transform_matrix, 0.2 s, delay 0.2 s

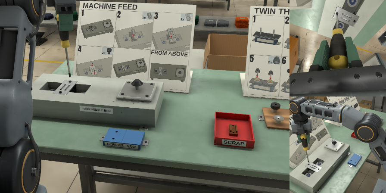R 579 64 248, -4 6 -100, -85 -52 0, 31. Base. Camera -324 -314 516, 87 13 -48, 15 -99 -1
matrix: 0.521 -0.853 -0.037 0.579 -0.850 -0.523 0.060 0.064 -0.071 0.000 -0.997 0.248; gripper: 0.031
base: 0.000 0.000 0.000

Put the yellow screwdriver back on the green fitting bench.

matrix: 0.603 -0.797 0.042 0.558 -0.797 -0.604 -0.009 0.002 0.032 -0.028 -0.999 0.269; gripper: 0.000
